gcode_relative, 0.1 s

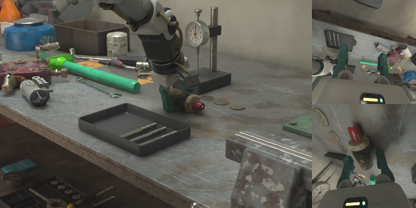R 694 -84 30, 45 14 -88, -89 -1 -46, 54. L 401 23 278, 0 0 -100, 0 100 0, 72. Camera -29 -799 373, 64 69 -33, 73 -68 -2

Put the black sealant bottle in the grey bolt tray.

T1 G91 G1 X0.0 Y0.0 Z0.0 A0.0 B0.0 C0.0 S54.0
